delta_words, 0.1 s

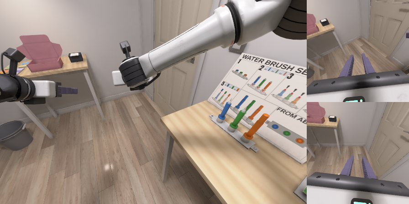R -101 243 477, -22 50 84, 97 1 25, 34. L -357 258 406, 1 57 82, 100 0 -1, 33. Base. Head -12 38. Camera 1271, 0 62 79, 100 0 0

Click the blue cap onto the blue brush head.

R right 0 tipaway 0 L right 0 tipaway 0 B489499564
